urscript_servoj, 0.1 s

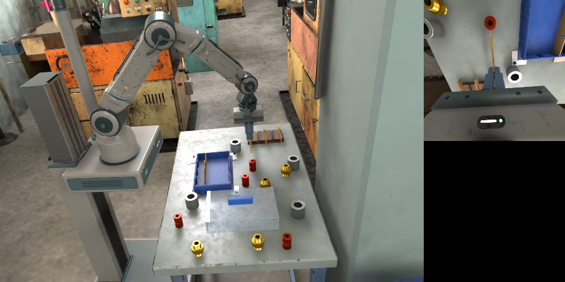R joints 2 35 15 103 -14 43 107, 562 85 94, 0 -1 -100, -100 -7 0, 2. Torso joints 566. Base. Camera 598 -1079 796, -14 84 -52, 99 9 -11
servoj([0.0308, 0.6102, 0.2670, 1.8051, -0.2359, 0.7541, 1.8676])
rq_move(250)
set_torso([0.566])
set_base([0.000, 0.000, 0.0000])

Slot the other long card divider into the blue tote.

servoj([0.1163, 0.5259, 0.2642, 1.9650, -0.2337, 0.6812, 1.8013])
rq_move(255)
set_base([0.000, 0.000, 0.0005])
